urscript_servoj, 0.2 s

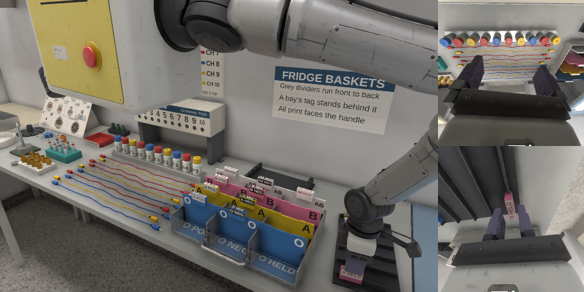R joints 57 73 -125 103 47 -32 -46, 242 -468 67, 0 0 -100, -97 -24 0, 27. L joints 10 56 -14 122 61 -102 32, 393 368 310, 6 -6 -100, -6 -100 5, 94. Torso joints 606. Base. Camera -354 -528 609, 72 56 -41, 61 -79 -1
servoj([0.9875, 1.2806, -2.1730, 1.8015, 0.8190, -0.5605, -0.8013]) # right
rq_move(181) # right
servoj([0.1804, 0.9699, -0.2374, 2.1341, 1.0626, -1.7779, 0.5583]) # left
rq_move(0) # left
set_torso([0.606])
set_base([0.000, 0.000, 0.0000])

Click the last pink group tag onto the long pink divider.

servoj([0.9362, 1.2261, -2.1653, 1.7314, 0.7981, -0.5183, -0.7660]) # right
